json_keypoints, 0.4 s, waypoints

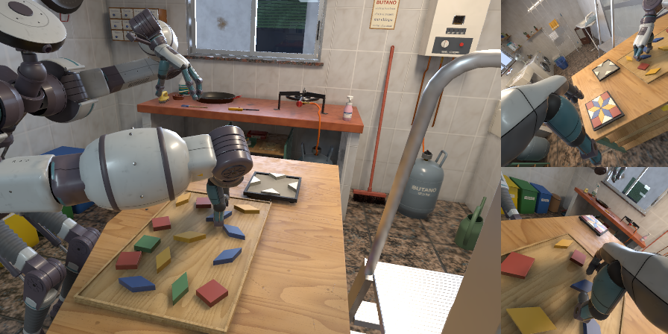R 835 -170 17, -2 5 -100, -29 95 5, 28, tips 24 25 133, 25 91 135, 8 55 93. L 550 220 244, 0 0 -100, -100 0 0, 119, tips 22 14 152, 30 -130 154, 6 -130 154. Camera 1055 -839 445, -19 90 -38, 97 22 4
{"right": {"points": [837.3, -176.4, 137.3, 842.4, -193.3, 16.2, 828.2, -147.5, 18.7], "thumb": [23.8, 24.6, 133.1], "index": [24.8, 91.3, 134.9], "middle": [8.3, 54.9, 93.1]}, "left": {"points": [550.2, 220.1, 364.3, 480.7, 220.2, 244.3, 619.7, 220.2, 244.3], "thumb": [21.5, 13.6, 151.9], "index": [29.9, -129.6, 153.6], "middle": [5.8, -130.1, 154.5]}}

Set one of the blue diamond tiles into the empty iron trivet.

{"right": {"points": [837.4, -176.5, 123.3, 842.5, -193.5, 2.2, 828.3, -147.6, 4.8], "thumb": [23.9, 24.6, 133.1], "index": [24.8, 91.4, 134.9], "middle": [8.4, 55.0, 93.1]}, "left": {"points": [550.2, 220.0, 364.0, 480.6, 220.1, 244.1, 619.6, 220.1, 244.0]}}
